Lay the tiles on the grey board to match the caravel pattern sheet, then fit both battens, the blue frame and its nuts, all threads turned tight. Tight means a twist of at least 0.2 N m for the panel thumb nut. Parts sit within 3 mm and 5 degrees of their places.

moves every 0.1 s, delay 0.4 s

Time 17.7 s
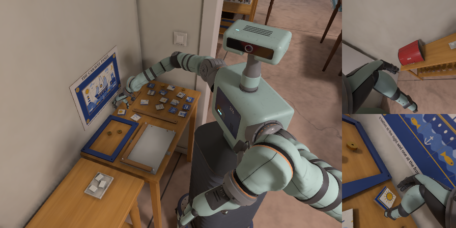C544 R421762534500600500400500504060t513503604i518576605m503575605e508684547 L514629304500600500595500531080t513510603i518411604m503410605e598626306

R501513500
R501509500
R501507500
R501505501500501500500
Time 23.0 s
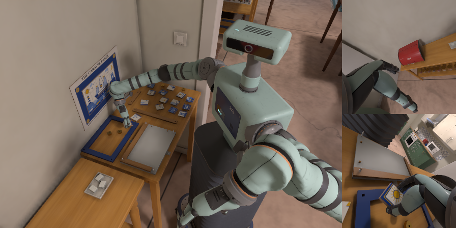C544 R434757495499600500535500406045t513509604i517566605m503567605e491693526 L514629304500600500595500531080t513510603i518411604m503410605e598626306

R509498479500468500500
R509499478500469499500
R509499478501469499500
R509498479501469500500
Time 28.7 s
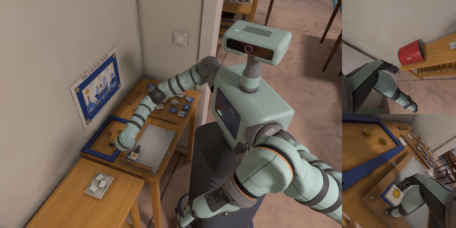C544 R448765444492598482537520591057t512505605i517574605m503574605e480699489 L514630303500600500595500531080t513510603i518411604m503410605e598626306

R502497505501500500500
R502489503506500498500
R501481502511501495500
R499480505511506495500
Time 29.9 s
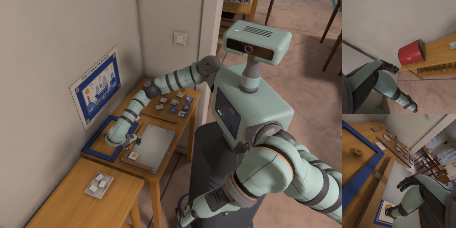C544 R448756453500600500568500573056t512505605i518573605m504573605e475689487 L514629303500600500595500531080t513510603i518411604m503410605e598626306

R499499526500531500500
R499499526499531500500
R499499526499532500500
R499498526500532500500
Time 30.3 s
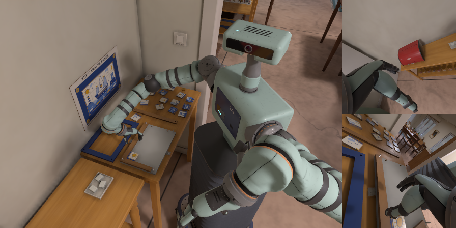C544 R447757464500600500595500531056t512505605i518573605m504573605e475687497 L514629303500600500595500531080t513510603i518411604m503410605e598626306

R499498526500531500500
R499499526499531500500
R499499526499532500500
R499499526500532500500
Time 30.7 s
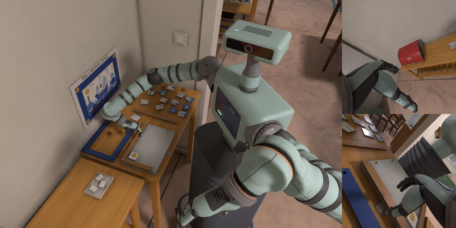C544 R446757474500600499599500489056t512505605i518573605m504573605e479686510 L514629303500600500595500531080t513510603i518411604m503410605e598626306

R499499526500531500500
R499499525499531500500
R499499525499532500500
R499499526500532500500
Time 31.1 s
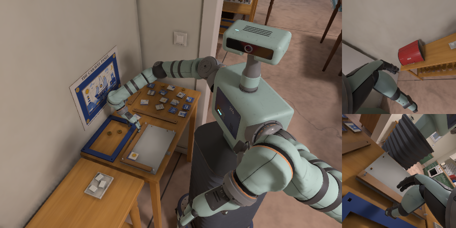C544 R445756485500600500583500444056t512505605i518573605m504573605e485685524 L514629303500600500595500531080t513510603i518411604m503410605e598626306

R499499526500531500500
R499499525500531500500
R499499525500532500500e520487520
R499499525500532501500e520485519
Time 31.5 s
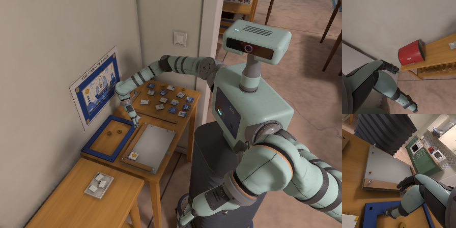C544 R445757498500600500541500409056t512505605i518573605m504573605e494683536 L514629304500600500595500531080t513510603i518411604m503410605e598626306

R499499525499531501500e518486516
R499500525499531500500
R499502524500531500500
R500503519500525500500e515496509
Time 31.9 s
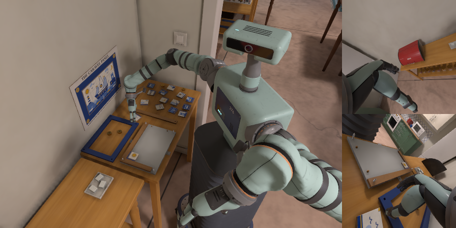C544 R444757509500600500493500400056t512505605i518573605m504573605e503678545 L514629304500600500595500531080t513510603i518411604m503410605e598626306

R500504514500517501500
R500508508500509501500
R501509503500504500500
R501506500
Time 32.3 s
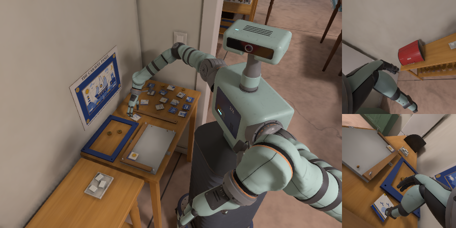C544 R443758518500600499453500412056t512505605i518573605m504573605e510673551 L514629304500600500595500531080t513510603i518411604m503410605e598626306

hold
hold
hold
hold
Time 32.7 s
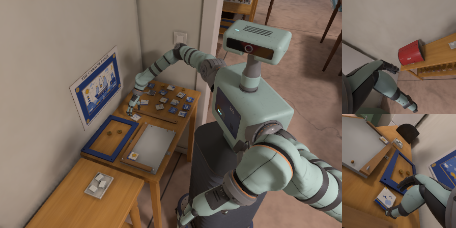C544 R443762522500600499438499421056t512505605i518573605m504573605e513675552 L514629304500600500595500531080t513510603i518411604m503410605e598626306

hold
hold
R501497500
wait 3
R500505499501500501500
R500512499
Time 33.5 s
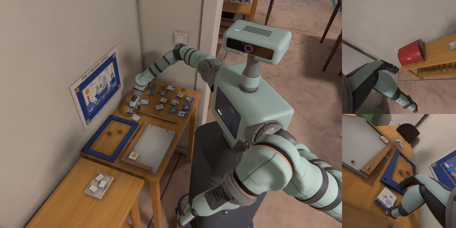C544 R443762522500600499438499421056t512505605i518573605m504573605e513675552 L514629304500600500595500531080t513510603i518411604m503410605e598626306

R500514499
R500514500
R501511500
R501507500
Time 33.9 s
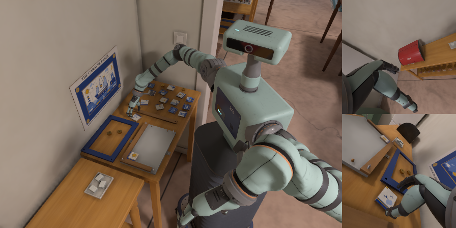C544 R443763522500600500439500421056t512505605i518573605m504573605e513676552 L514629304500600500595500531080t513510603i518411604m503410605e598626306

hold
hold
hold
R501499500t500503500i500497500m499497500
